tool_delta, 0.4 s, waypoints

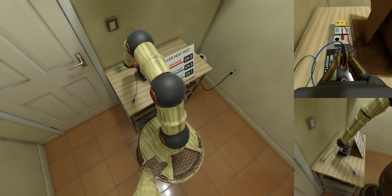R 48 860 739, 64 65 40, 54 -2 -84, 13. Base. Camera 957, 0 90 44, 100 0 0

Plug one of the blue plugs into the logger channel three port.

R504501500501466500488 B500500500
